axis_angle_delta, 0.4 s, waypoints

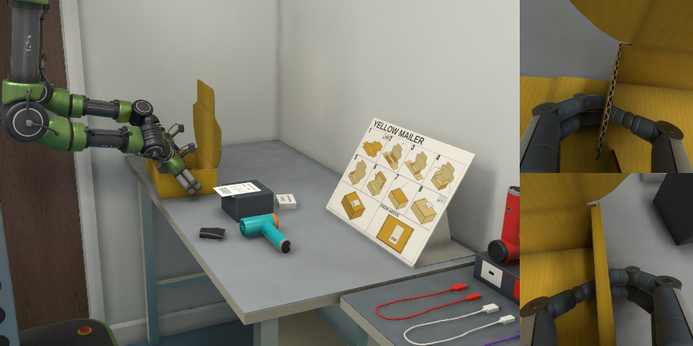R 482 -139 819, 60 -13 -79, -17 -99 4, 6, tips 0 -14 127, 12 9 130, -12 9 130. L 537 117 813, 61 -8 -79, -13 -99 0, 0, tips 0 6 127, 12 -8 130, -12 -11 131. Base. Camera -81 -1746 1429, 41 86 -31, 90 -43 0

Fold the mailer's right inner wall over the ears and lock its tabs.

right position: 0.1 0.2 0.4; rotation: 0.11 -0.93 0.34 3.1; gripper: 0.5; thumb: 0.0 -0.1 0.1; index: 0.0 -0.1 -0.1; middle: 0.0 -0.2 -0.1
left position: -2.2 0.0 4.0; rotation: 0.17 0.98 -0.11 4.6; gripper: 3.0; thumb: 0.0 1.9 0.2; index: 0.0 -1.8 0.0; middle: 0.0 -1.7 0.0
base: 0.0 0.0 0.0
